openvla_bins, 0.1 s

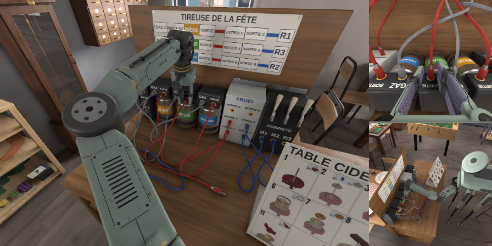R 6 -106 701, 8 64 76, -93 -23 29, 30. Base. Camera 563, 0 -78 -63

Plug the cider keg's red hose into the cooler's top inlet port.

126 124 118 128 129 129 64 128 128 128
